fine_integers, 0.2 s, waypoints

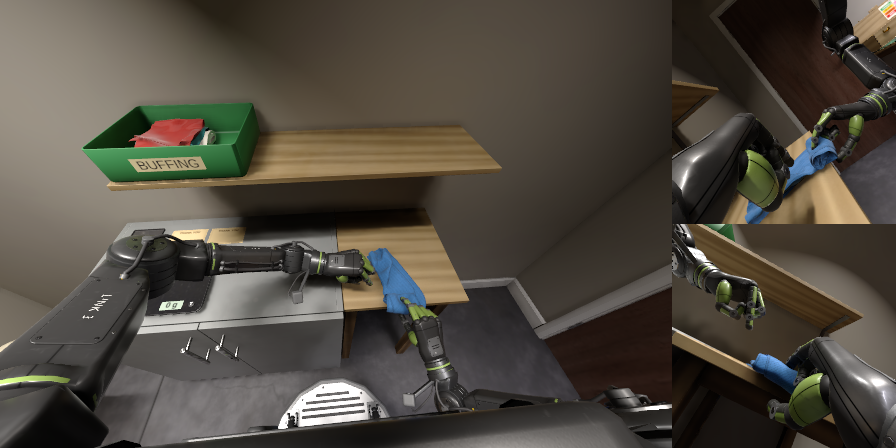R 331 -219 798, 87 23 -43, 44 0 90, 25, tips 15 21 124, 15 78 125, 6 43 74, -10 40 65, -21 39 59. L 388 -121 870, -9 -66 -75, 11 74 -66, 0, tips 21 -44 80, 18 -48 125, 6 -43 74, -10 -40 66, -22 -38 60. Base. Camera 101 -8 1441, 67 -5 -74, -8 -100 0
33110,-21911,79752,14676,16957,11651,2454,1544,2125,12405,1492,7825,12539,609,4332,7378,-964,4037,6535,-2141,3910,5922,38844,-12130,86959,-2126,-28907,10999,0,2085,-4397,8023,1766,-4771,12455,598,-4345,7414,-1013,-4031,6623,-2195,-3838,6017,0,0,0

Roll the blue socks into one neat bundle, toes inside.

33125,-21930,79992,14488,16769,11836,2114,1444,2206,12398,1504,7282,12479,584,4342,7378,-960,4040,6606,-2121,3913,6011,38851,-12143,86955,-2124,-28911,11000,0,2133,-4464,8078,1726,-4766,12440,590,-4365,7387,-1009,-4040,6647,-2185,-3840,6009,0,-13,-1
